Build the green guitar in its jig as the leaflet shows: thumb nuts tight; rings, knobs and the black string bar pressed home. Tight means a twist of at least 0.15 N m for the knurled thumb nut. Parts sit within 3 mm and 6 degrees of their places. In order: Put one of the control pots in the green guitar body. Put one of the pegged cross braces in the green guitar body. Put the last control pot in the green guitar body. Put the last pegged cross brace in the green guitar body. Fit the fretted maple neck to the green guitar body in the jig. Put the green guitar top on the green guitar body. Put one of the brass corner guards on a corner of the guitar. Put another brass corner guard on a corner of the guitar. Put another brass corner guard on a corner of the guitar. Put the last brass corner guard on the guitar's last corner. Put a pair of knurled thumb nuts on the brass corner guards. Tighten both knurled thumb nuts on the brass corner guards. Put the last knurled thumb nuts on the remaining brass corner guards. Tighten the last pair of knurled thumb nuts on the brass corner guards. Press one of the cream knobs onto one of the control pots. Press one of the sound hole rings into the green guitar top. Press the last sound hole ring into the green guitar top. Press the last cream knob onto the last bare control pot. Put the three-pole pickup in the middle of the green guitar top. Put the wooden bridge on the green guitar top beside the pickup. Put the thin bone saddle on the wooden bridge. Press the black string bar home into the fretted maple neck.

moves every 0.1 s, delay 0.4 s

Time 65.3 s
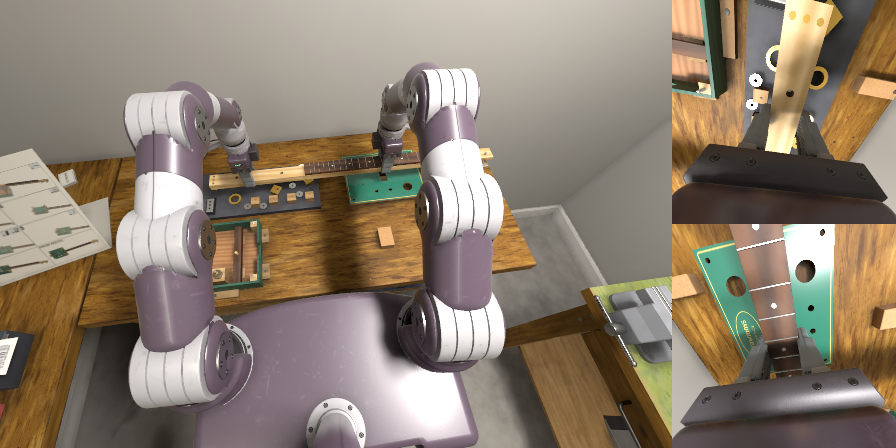C561 R534674395500600500512500401038e537575340 L436674383500600500487500599038e440575328

R486496472 L487497471
R480497462 L481498462
R477497456 L478498455
R475497452 L476498451
R475497452 L476498450
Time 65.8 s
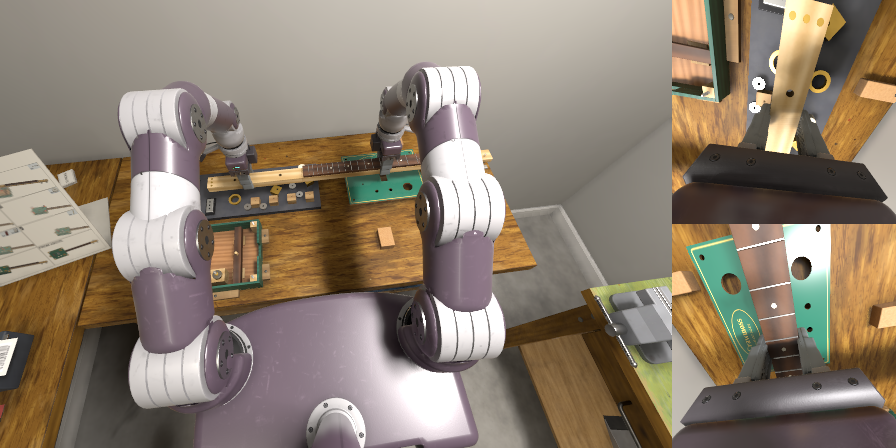C562 R532674391500600500512500401038e536573338 L434674379500600500487500599038e439573326

R475497451 L477498450
R475497452 L477498451
R476497454 L478499453
R477498457 L480499456
R480498462 L483499461
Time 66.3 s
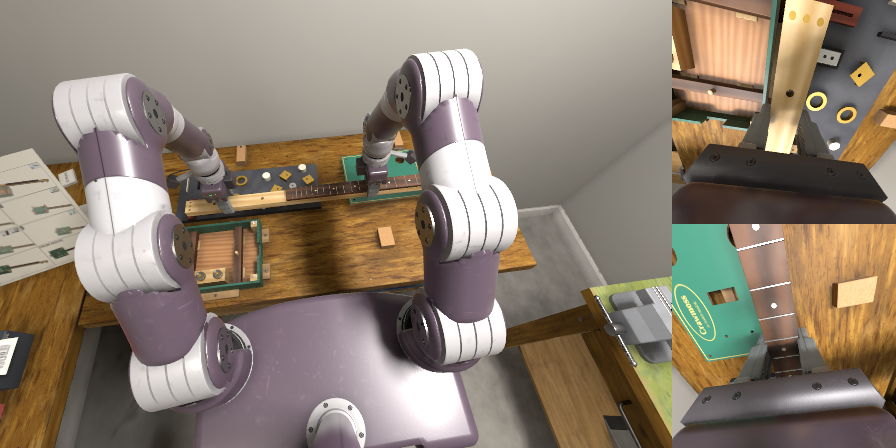C562 R521674370500600500512500401038e529562329 L423674358500600501487499599038e432561317

R483498469 L486499467
R487498476 L490499475
R490498482 L493499481
R493502489 L497503487
R496507493500500501500 L499508492
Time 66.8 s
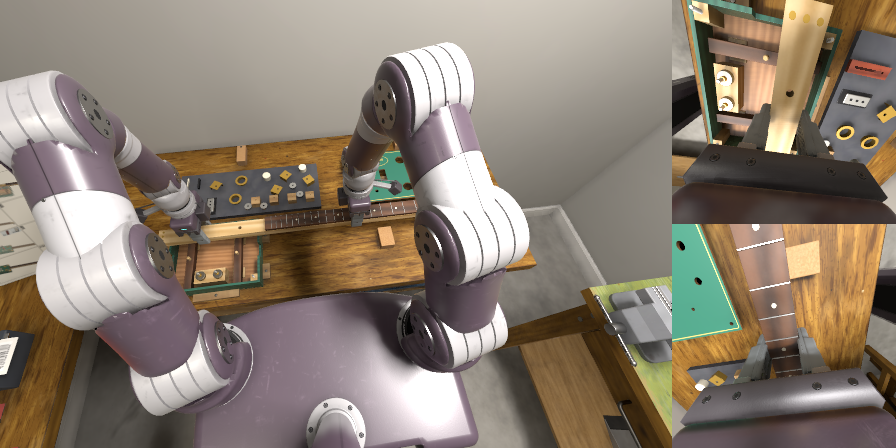C561 R510674348501600500512500401038e521555319 L411674336500600501487499599038e424555307

R498512497 L501513496
R499514499 L502515498500500499500
R499511500 L502512499
R499506500 L503507499
L503502499
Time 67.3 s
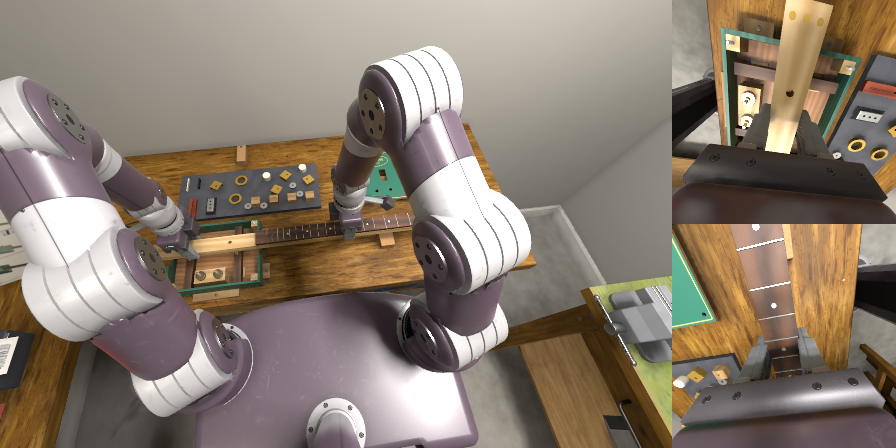C561 R505676340501600500512500401038e517555316 L406676327499600500487500599038e420555304

hold
hold
R499498500
hold
hold
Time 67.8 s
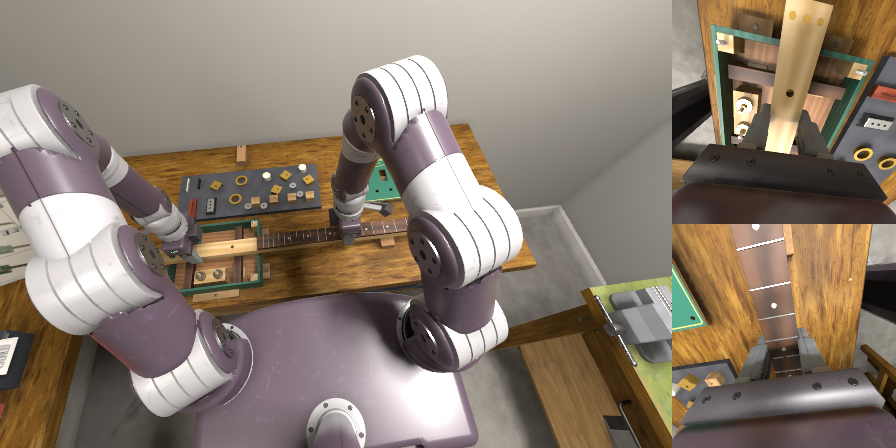C561 R505681339500600500513500401038e516559319 L406681327499600500487500599038e419558307

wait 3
R500499500498500500500 L503500499498500499500
R500501499494500500500 L503501498494500498500
R500503498494500500500 L503502498493500499500
R500504499 L503503499
R500503500499500500500 L503503499499500499500
R499501500 L502501500
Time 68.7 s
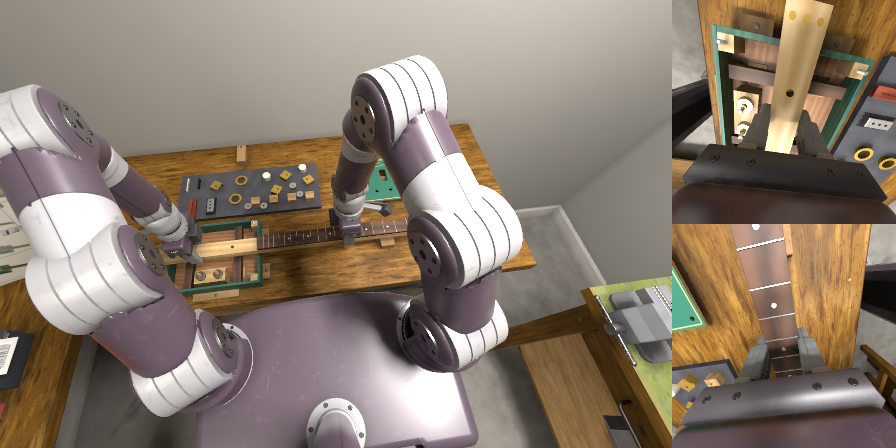C561 R505681339501600499513499401038e516559319 L406681327500600499487501599038e418559307

R499500501502500500500 L502501500501500499500
R499500501505500501500 L503501500504500500500
R499501500506500501500 L503502499505500500500
R499502499 L503503499
R499504500 L503505498501500499500
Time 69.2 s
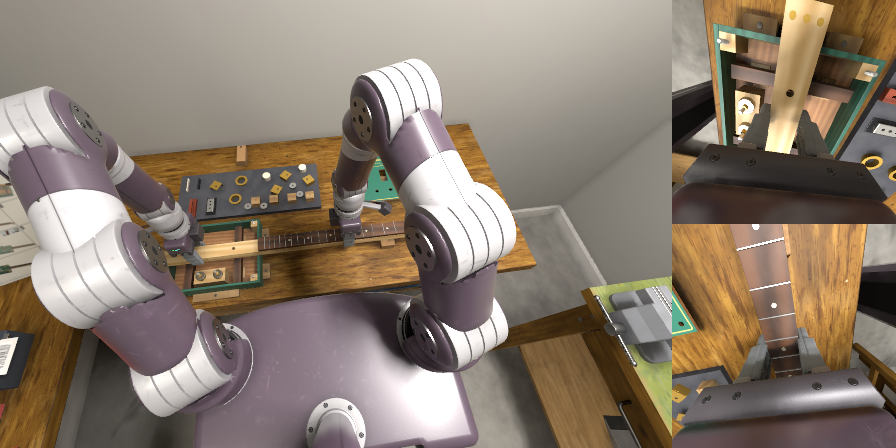C561 R505684339501600493512492401038e516561321 L407683327500600493487507599038e418561309

R499505500 L503506499
R499505500501500500500 L503506499
R499504500 L503505499501500500500
R499504500 L503504498
R500503500 L503504498
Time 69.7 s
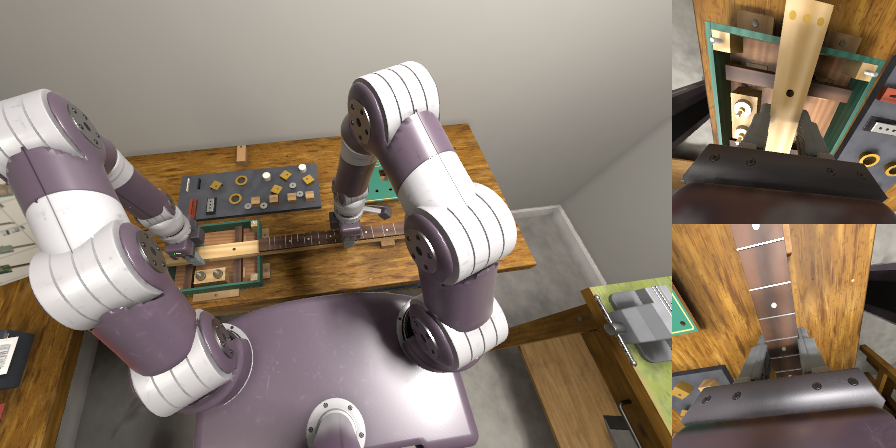C561 R505685339500600498512498401038e515562321 L407685327500600499487501599038e417561309

L503502499500500499500
R499501499500500501500
hold
hold
hold
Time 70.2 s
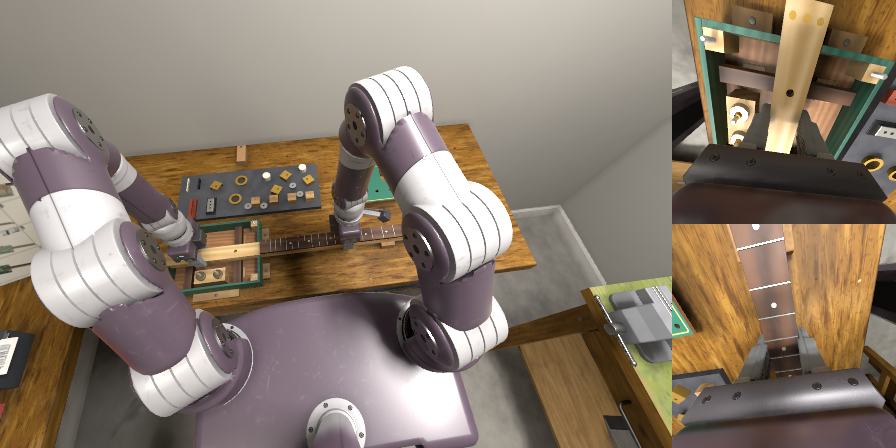C561 R505688339501600500512500401038e514564322 L407688327500600500487500599038e417564310

R499501500500500500510 L503500499500500499510
R500501500500500500509 L503500499500500499509
hold
hold
hold
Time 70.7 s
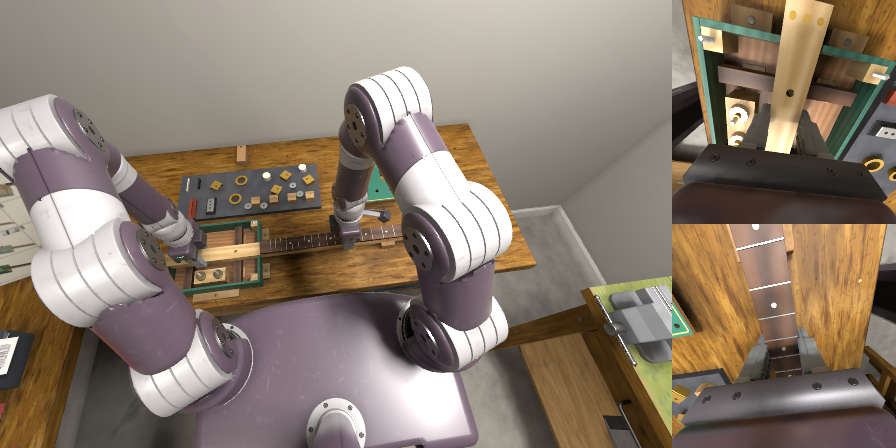C561 R505688339500600500512500401038e514564322 L407688327500600500487500599038e416564310

hold
hold
hold
hold
hold
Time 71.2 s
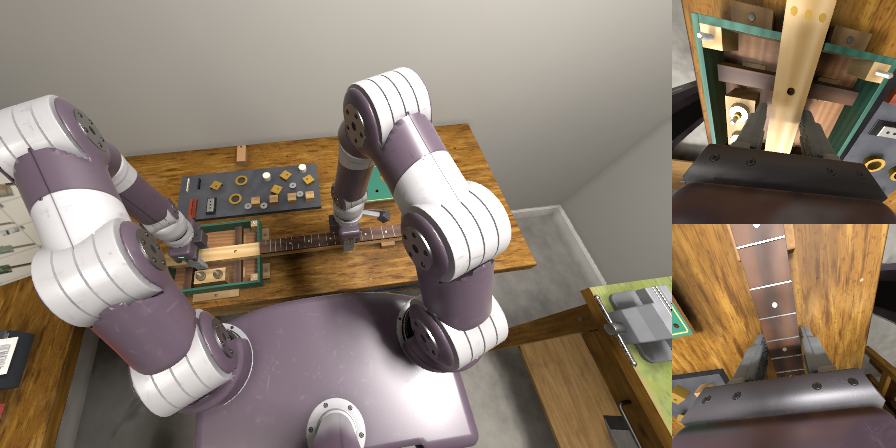C561 R505689339500600500512500401047e514565323 L407688327501600500487500599047e416564310

R501500499 L501498500
hold
R501500500
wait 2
R501491499 L501493499
R502481499 L501485499
R503469501500502500500 L501471499
R504464505500504500500 L501461499499500500500
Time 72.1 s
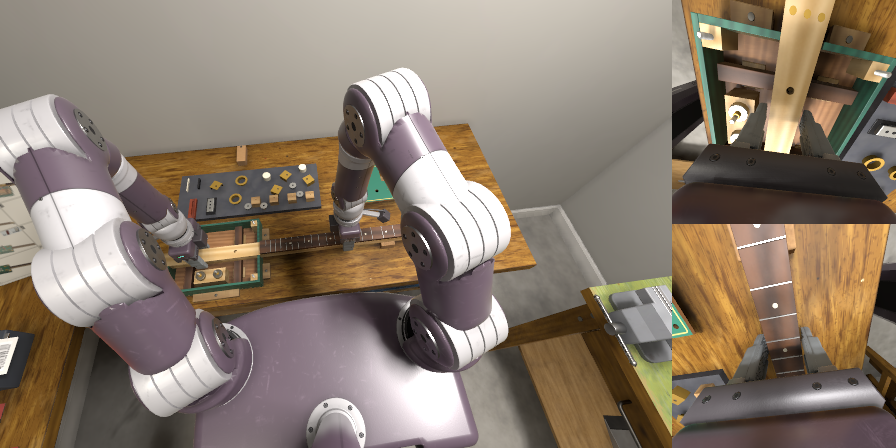C561 R505689340500600500512500401047e514565323 L407688327501600500487500599047e416564310

R508473514500511500500 L501465500
R514488524500519500500 L501477500
R519498537499529500500 L500490501
R524500546500535500460
R527500550500539500460
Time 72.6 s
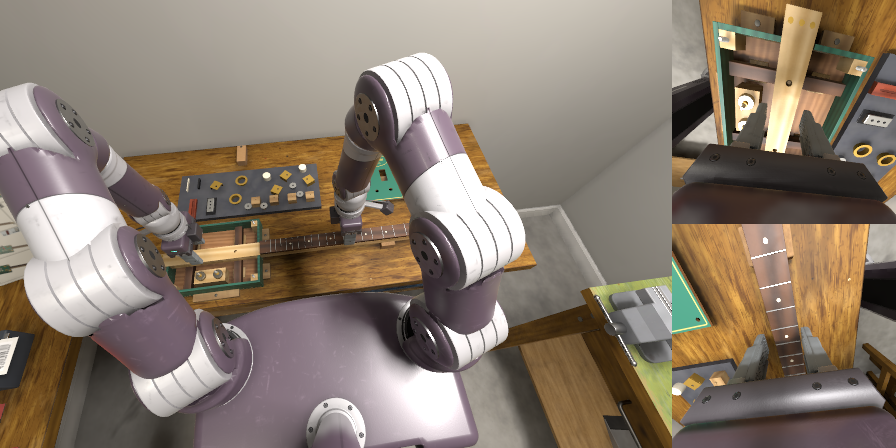C561 R506678340500600500510500400047e518556317 L407678327501600500487500599047e420556305

R528500550501540500460
R528499550501541499488
R528499550501540499500
R527500550501539499500 L501499499
R525501547501536499500
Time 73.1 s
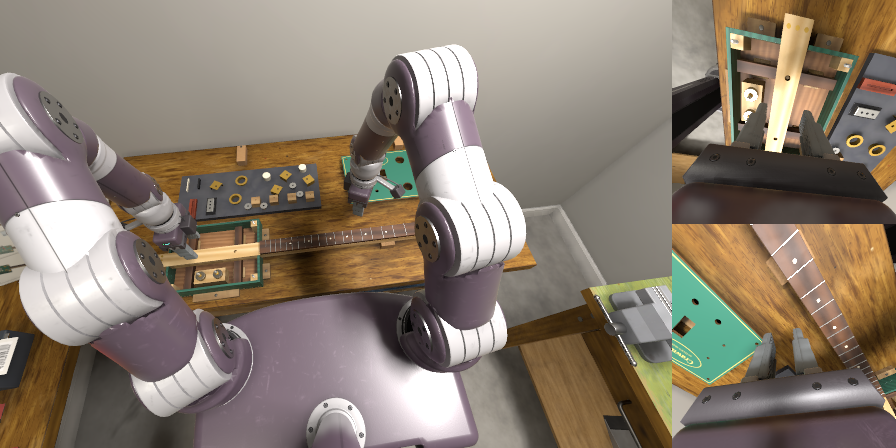C561 R516675360499600499460499409011e526559325 L407672327501600499487501599047e422552302

R522500540501531499500
R518500533501526500500
R513502524501520500500
R509505516501514499500
R505513509501507499500
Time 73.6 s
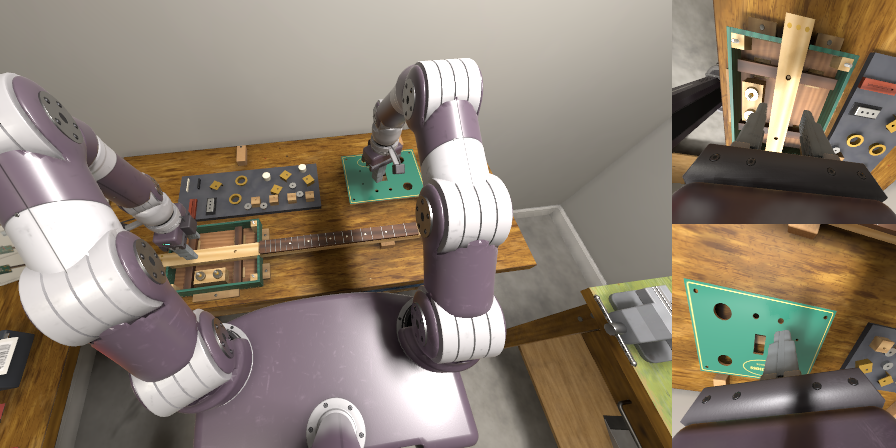C561 R529675385499600499410499456000e535570336 L407672327501600499487501599047e421552302

R502519503501503500500
R500517500
R500510499
R500504499
hold
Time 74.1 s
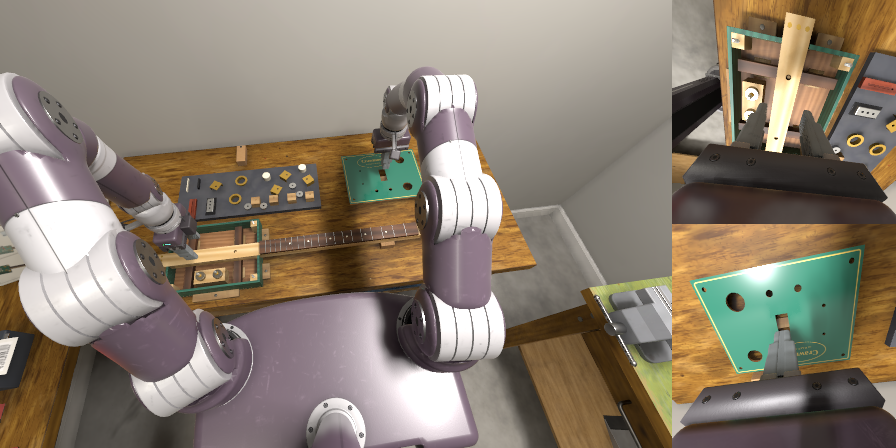C561 R536678397500600499401500486000e538579342 L407672327501600499487501599047e421552301

hold
hold
hold
hold
hold
hold
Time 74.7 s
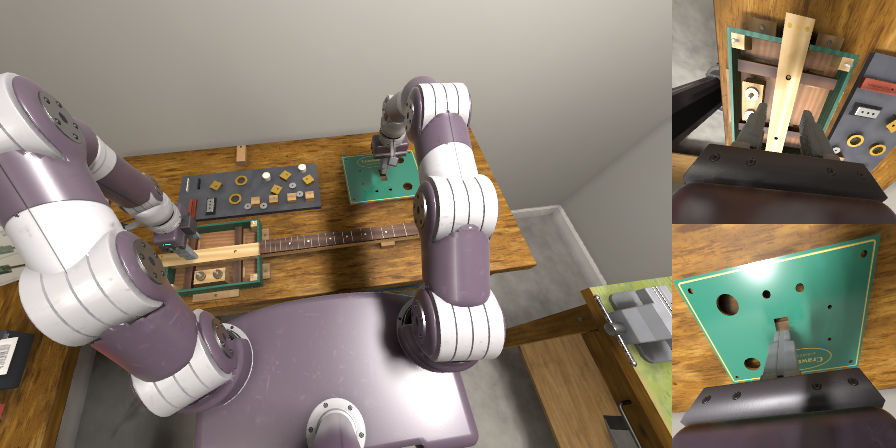C561 R536683397500600500401500487000e538583343 L407672327501600499487501599047e421552301

hold
R500501499
R501503499
R501505498
R501505498
R500505499501500500500
R500505500
R500505499
R500505499
R500505499
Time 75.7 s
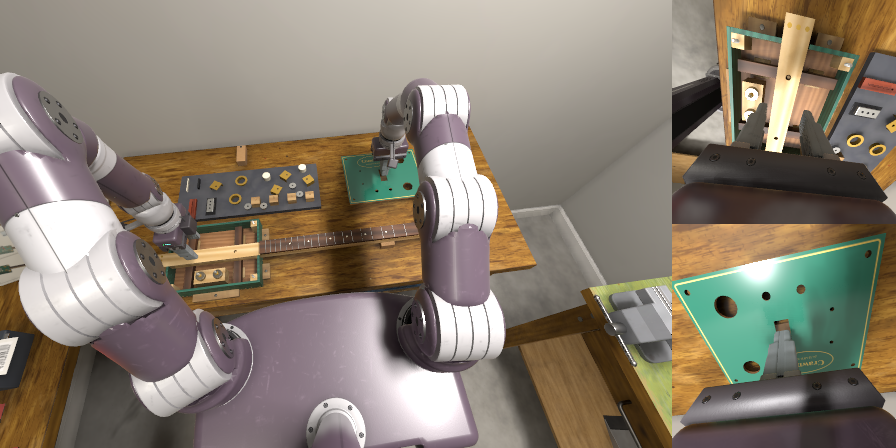C561 R536685397500600500401500487000e538584343 L407672327501600499487501599047e421552301

R501505499
R501504499
R500502499
hold
hold
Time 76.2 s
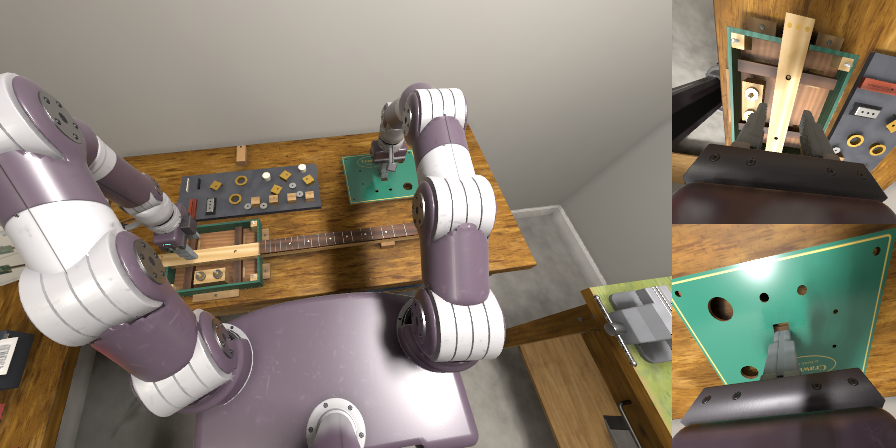C561 R536688397500600500401500487000e538586344 L407672327501600499487501599047e421552301

hold
R501499499
R501499499500500500516
R501500499
R500500499
hold
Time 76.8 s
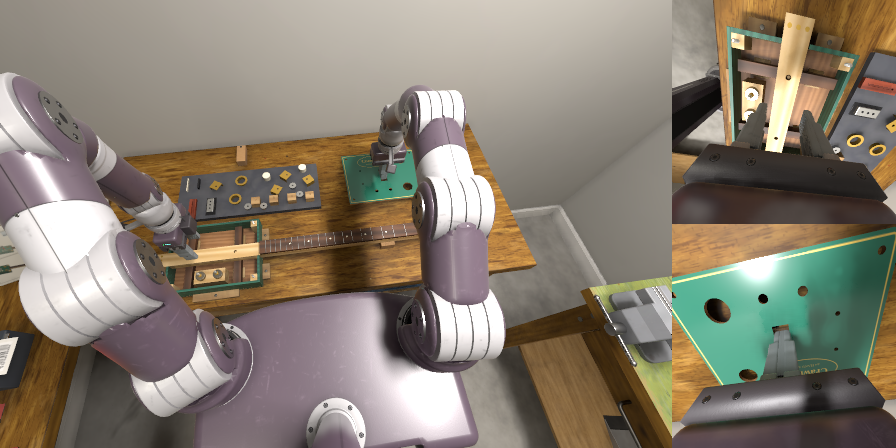C561 R536689397500600500401500487000e538587344 L407672327501600499487501599047e421552301

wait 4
R500493499
R500484499
R500467500
R501455499
R501459499
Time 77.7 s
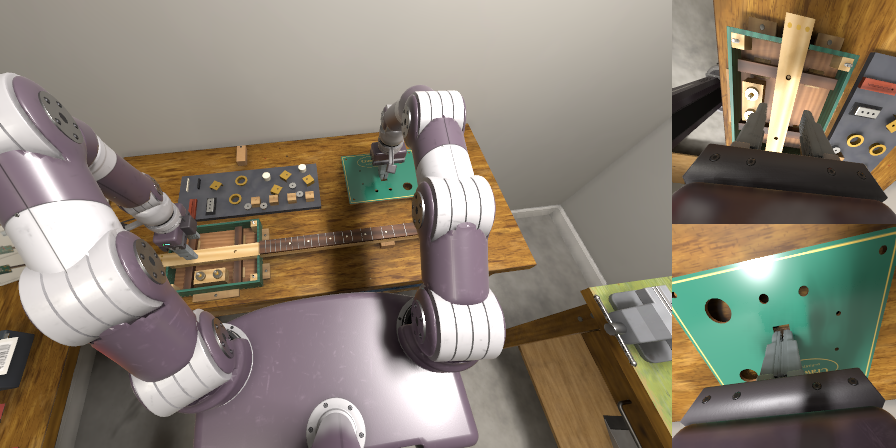C561 R536689397500600500401500487003e538587344 L407672327501600499487501599047e421552302

R501474499
R500488500
R500496500
hold
hold
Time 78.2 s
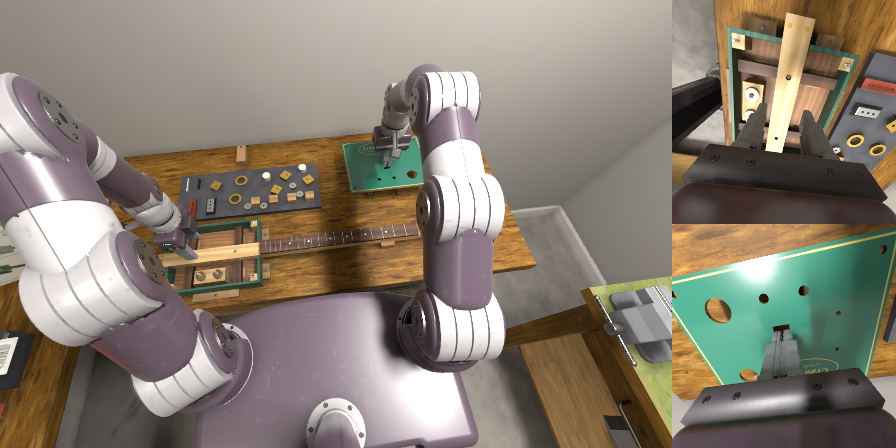C561 R536673397500600501401500487003e538577341 L407672327501600499487501599047e421552302

hold
hold
R500498499
hold
R500498498
hold
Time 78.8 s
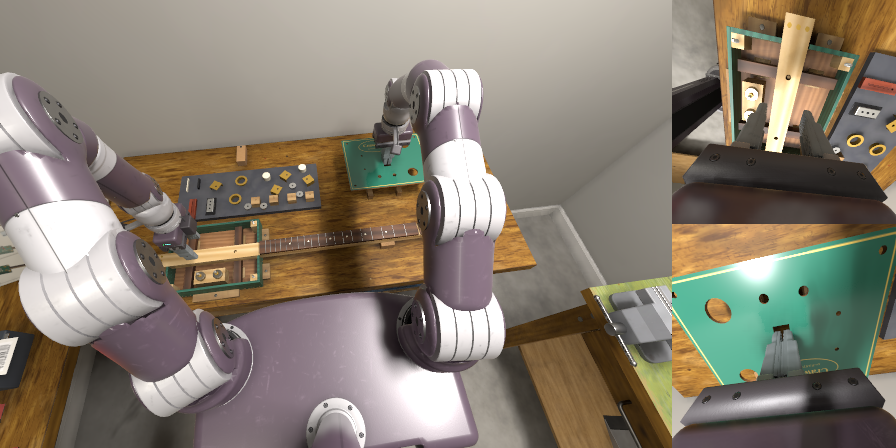C561 R536672397500600500401500487003e538575340 L407672327501600499487501599047e421552301

hold
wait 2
B498504500
B493515500
B487530500
B483541500
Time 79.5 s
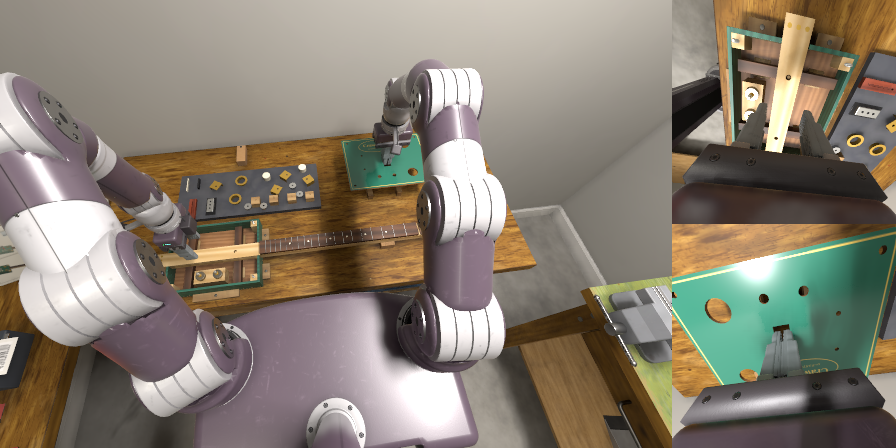C561 R536671397500600500401500487003e538575340 L407672327501600499487501599047e421552301

B482544500
B484538500
B489524500
hold
hold
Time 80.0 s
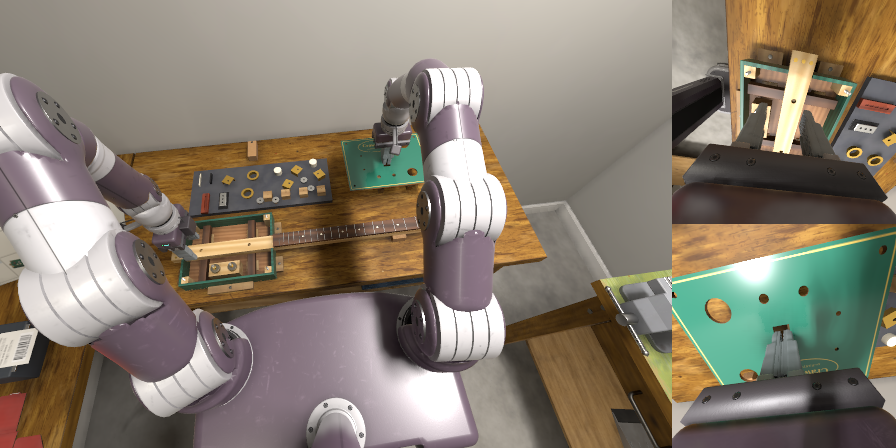C562 R535671396500600500401500487003e539574340 L406672326501600499487501599047e423552302

hold
hold
R495496497
hold
hold
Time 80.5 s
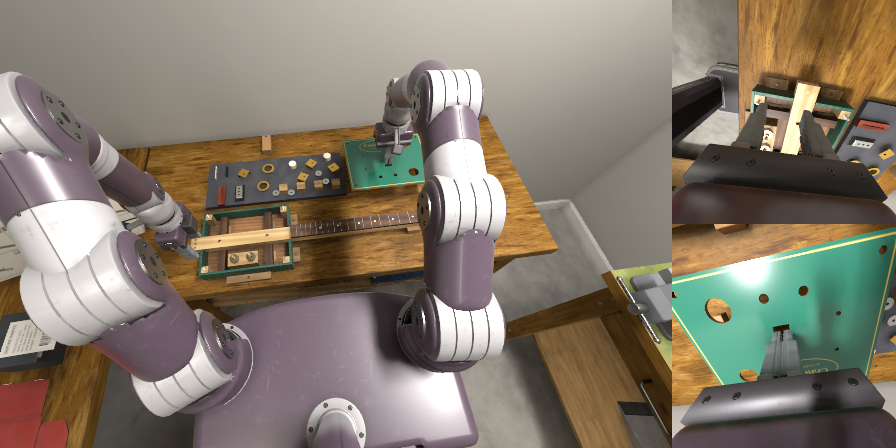C562 R536672397499600500401499487003e538575340 L407672327500600499487501599047e421552301

hold
hold
hold
hold
hold
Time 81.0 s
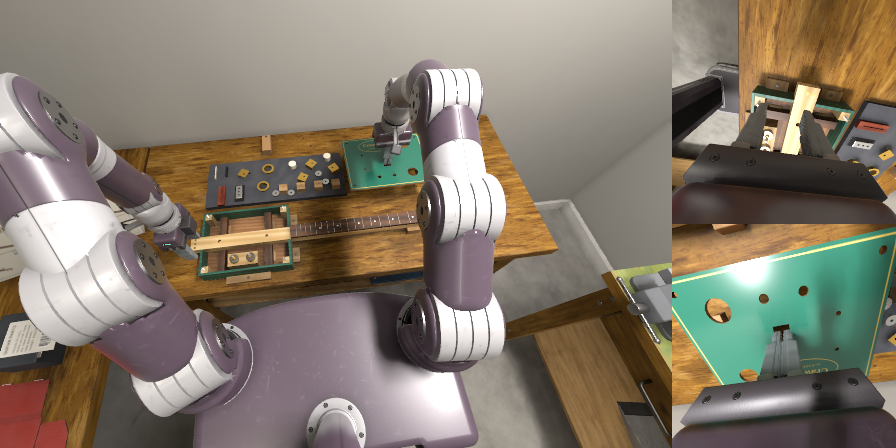C561 R536671397500600500401500487003e539575340 L407672327501600499487501599047e422552302

hold
hold
hold
hold
hold
hold
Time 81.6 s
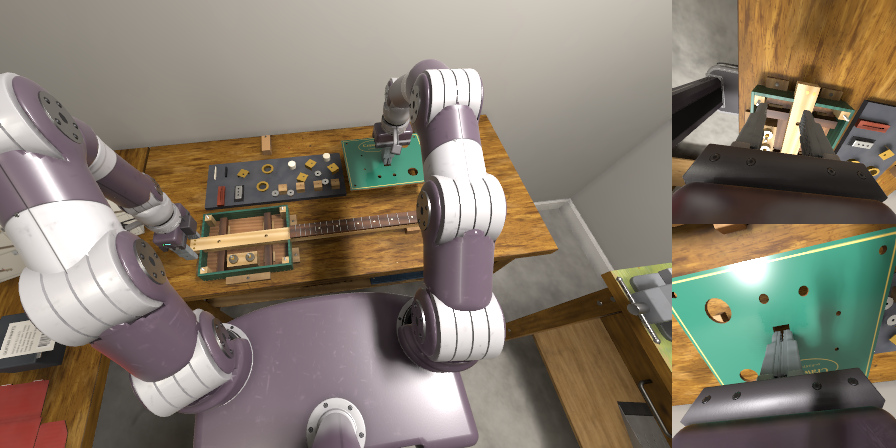C561 R536671397500600500401500487003e538575340 L407672327501600499487501599047e421552301

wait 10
R497499497
R492499494
R480499487 L498499498
R468499480 L495498496
R455499473 L485499489
R446500468 L473499482
R442500466 L459499475
R441500465 L449499469
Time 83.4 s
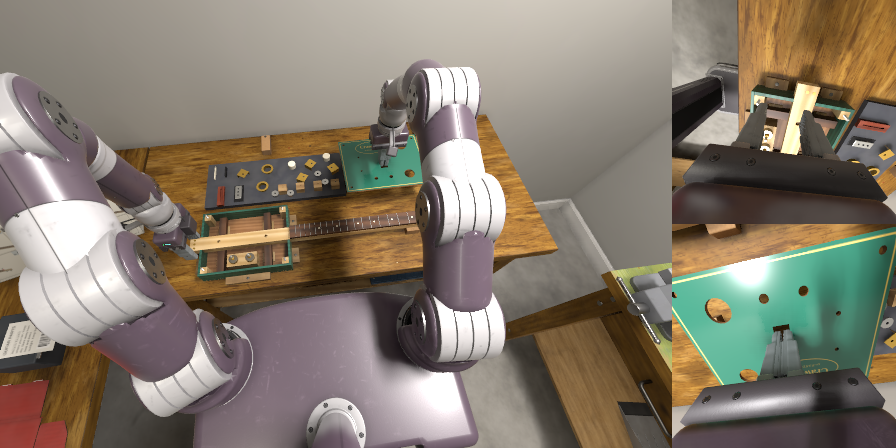C562 R531672394500600500401500487003e536573339 L407672327501600499487501599047e421552301

R441499465 L445499466500500501500
R441500465 L446499466
R442501465 L451499470
R442501465 L458499474
R442500465 L469499480500500501500
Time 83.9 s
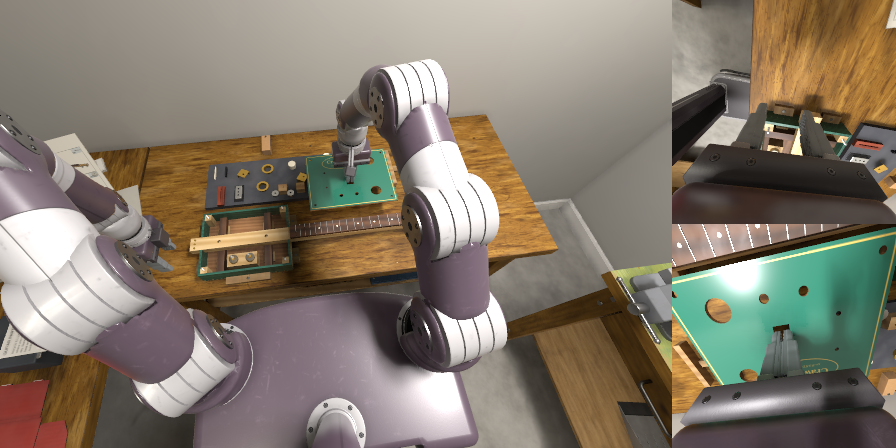C561 R505672379500600501401500487003e521567331 L391672317501600499487501599047e411552295

R442500466 L478498485
R442501466 L488498491
R442501466 L494499495
R447500468
R452500472
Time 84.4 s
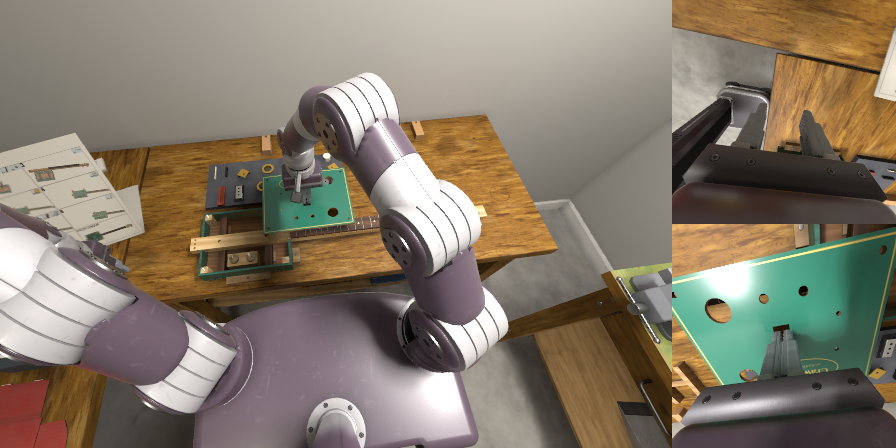C561 R474673362500600501401501487003e503567322 L368672304501600500487500599047e399556285

R461500477
R470500482
R480502487
R488504493
R495507497
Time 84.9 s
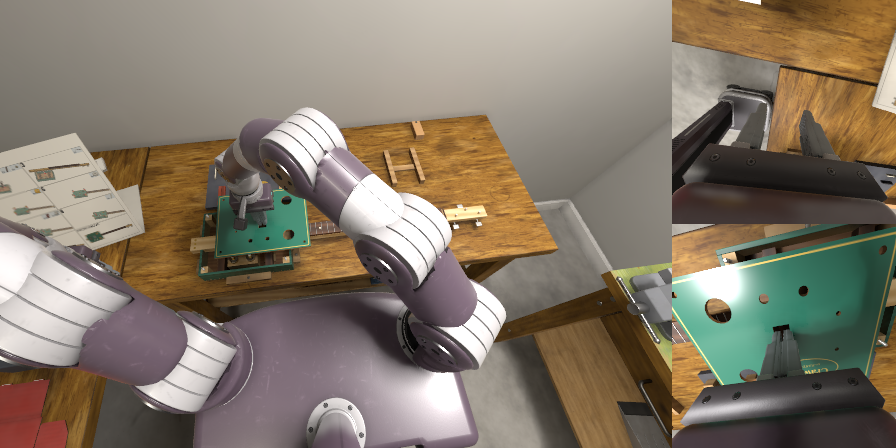C561 R446674346500600500401500487003e488573313 L364672301500600500487500599047e398556284

R499509498
R501507499
R501503499
hold
hold
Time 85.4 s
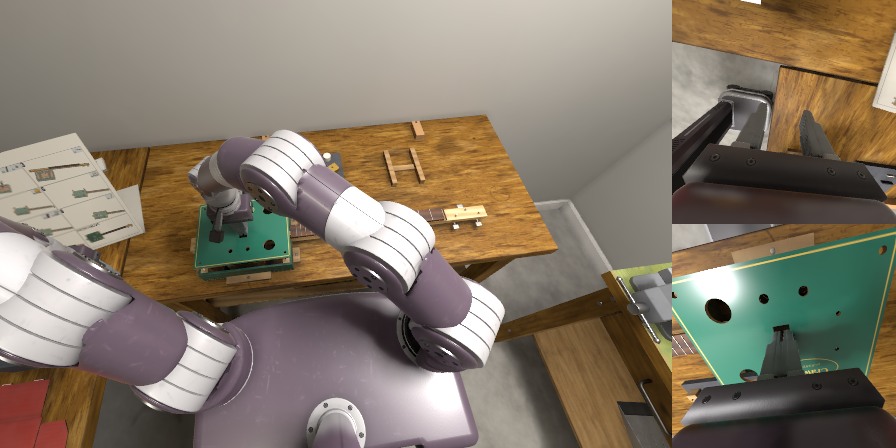C561 R436676340500600500401500487003e482577310 L364672302500600500487500599047e398556284

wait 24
R501500499
R500501498
R499502496
R499502497
R500502498
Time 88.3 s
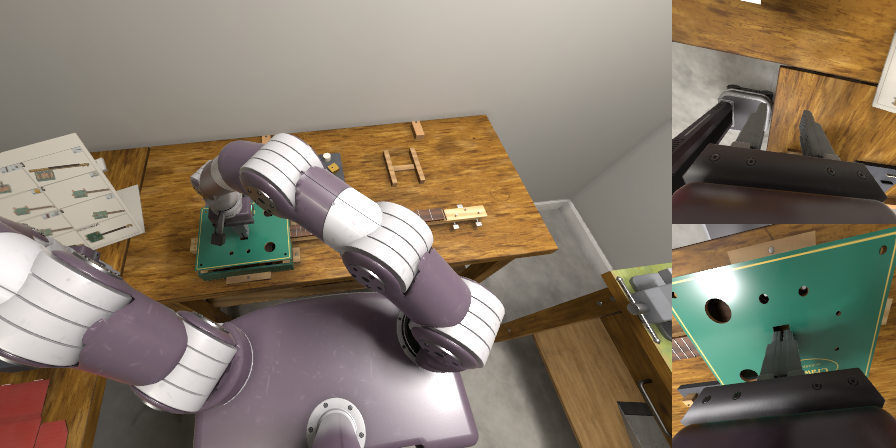C561 R436678340500600500401500487003e482579310 L364672302500600500487500599047e398556284

R501503499
R502504499
R502506499
R501505500
R501504499
